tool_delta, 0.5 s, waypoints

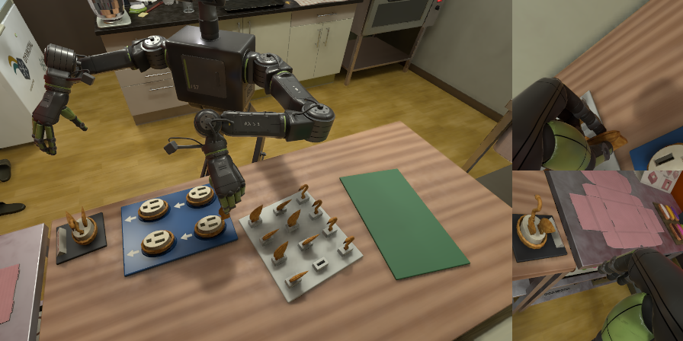R -552 531 615, 0 100 -1, -38 -1 -92, 96, tips 15 -12 123, 21 106 124, 4 106 125, -13 107 122, -28 104 102. L -73 590 414, 6 99 -13, -42 14 90, 0, tips 15 -36 124, 16 -57 126, 7 -44 68, -10 -41 60, -22 -40 54. Base. Camera 728, 1 73 68, 100 -2 0

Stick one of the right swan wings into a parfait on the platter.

R499500500 L646643488501501507500t501497499i500504499m500500499r500500500l500500500 B500500500
